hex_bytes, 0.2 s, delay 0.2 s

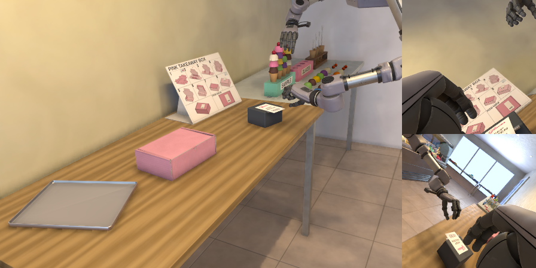R 442 324 1890, -11 94 -32, -32 -34 -89, 52, tips 15 13 125, 24 80 126, 5 80 125, -14 81 122, -35 81 109. L 348 474 1515, -48 64 60, 40 77 -50, 26, tips 15 -27 124, 22 -67 126, 5 -67 125, -11 -40 66, -27 -38 60. Base. Camera 1387, -2 37 93, 100 6 0

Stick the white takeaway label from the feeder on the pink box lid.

8008008008008008007618008008008008008008008008008008008008008008007FF8448F6800800800BA8800800800800800800800800800800800800800800800800800800
